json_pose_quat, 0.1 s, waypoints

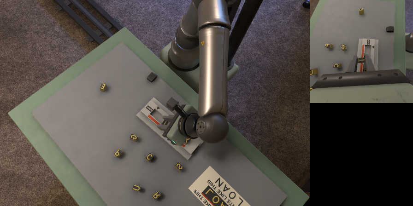R 410 226 949, 14 -56 -82, -97 -24 0, 23. Base. Camera 602 386 1747, -25 -27 -93, -73 69 0
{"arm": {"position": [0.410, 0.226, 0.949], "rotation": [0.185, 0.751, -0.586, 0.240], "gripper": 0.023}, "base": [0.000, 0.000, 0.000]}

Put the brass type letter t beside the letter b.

{"arm": {"position": [0.398, 0.234, 0.942], "rotation": [0.200, 0.721, -0.622, 0.231], "gripper": 0.000}}
